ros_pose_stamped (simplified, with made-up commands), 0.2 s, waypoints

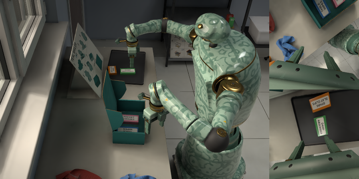R 490 -337 835, -1 1 -100, -6 -100 0, 69. L 455 298 919, 1 -1 -100, -85 -53 0, 69. Base. Camera 688 1274 1941, -11 -77 -63, -99 11 4
right_pose: {position: {x: 0.4897, y: -0.3366, z: 0.8348}, orientation: {x: -0.999, y: 0.031, z: 0.007, w: 0.003}}
right_gripper: {position: 0.0687}
left_pose: {position: {x: 0.4552, y: 0.2975, z: 0.9190}, orientation: {x: 0.873, y: -0.487, z: 0.004, w: 0.001}}
left_gripper: {position: 0.0686}
base: {forward: 0.0000, left: 0.0000, turn_left: 0.000}

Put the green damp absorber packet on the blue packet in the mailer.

right_pose: {position: {x: 0.4999, y: -0.3720, z: 0.8168}, orientation: {x: -0.999, y: 0.035, z: 0.002, w: -0.002}}
left_pose: {position: {x: 0.4554, y: 0.2976, z: 0.9190}, orientation: {x: 0.875, y: -0.484, z: 0.005, w: 0.000}}
base: {forward: 0.0003, left: -0.0001, turn_left: 0.000}
